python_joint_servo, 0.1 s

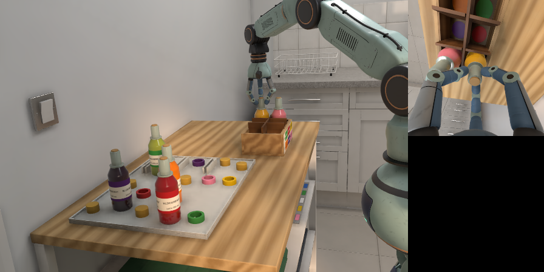R joints 46 50 53 3 72 -28, 456 -473 163, -1 -2 -100, 95 -32 0, 27, tips 0 -24 146, 17 9 146, -18 11 146. Torso joints 304. Base. Camera 127 1021 478, 34 -90 -28, -94 -34 -8
arm.servo_j([0.796, 0.873, 0.933, 0.055, 1.261, -0.485])
arm.gripper.move(0.027)
arm.move_thumb(0.000, -0.024, 0.146)
arm.move_index(0.017, 0.009, 0.146)
arm.move_middle(-0.018, 0.011, 0.146)
torso.move(0.304)
base.move(0.000, 0.000, 0.000)

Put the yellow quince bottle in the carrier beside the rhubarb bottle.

arm.servo_j([0.785, 0.838, 0.930, 0.053, 1.296, -0.471])
arm.gripper.move(0.034)
arm.move_thumb(0.000, -0.025, 0.146)
arm.move_index(0.022, 0.013, 0.146)
arm.move_middle(-0.022, 0.013, 0.146)
